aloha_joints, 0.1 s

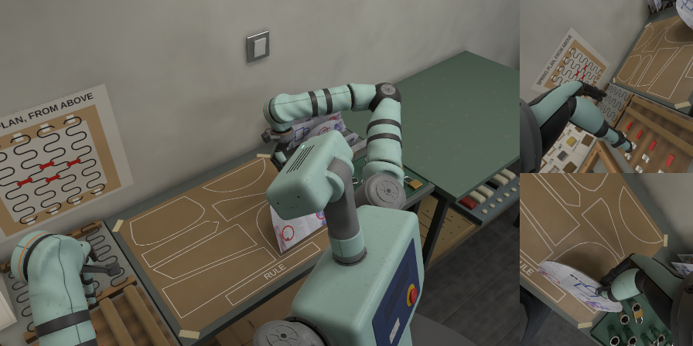R joints 130 96 -102 118 154 -109 101, 400 -278 963, -66 26 -71, 66 -25 -71, 0, tips 12 32 105, 17 42 105, 3 44 105. L joints 104 102 -45 100 154 -106 29, 466 329 1142, 0 0 -100, -77 64 0, 81, tips 13 10 103, 18 -89 104, 3 -90 105. Torso joints 129. Base. Camera -69 554 1800, 43 -63 -65, -84 -54 -3
[1.823, 1.779, -0.789, 1.737, 2.685, -1.851, 0.510, 1.00, 0.013, 0.010, 0.103, 0.018, -0.089, 0.104, 0.003, -0.090, 0.105, 2.276, 1.683, -1.777, 2.063, 2.693, -1.908, 1.757, 0.00, 0.012, 0.032, 0.105, 0.017, 0.042, 0.105, 0.003, 0.044, 0.105, 0.129, 0.000, 0.000, 0.000]

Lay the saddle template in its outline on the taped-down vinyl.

[1.823, 1.779, -0.790, 1.737, 2.685, -1.851, 0.509, 1.00, 0.013, 0.010, 0.103, 0.018, -0.089, 0.104, 0.003, -0.090, 0.105, 2.279, 1.663, -1.794, 2.070, 2.682, -1.924, 1.835, 0.00, 0.014, 0.045, 0.100, 0.017, 0.038, 0.104, 0.003, 0.043, 0.104, 0.129, 0.000, 0.000, 0.000]
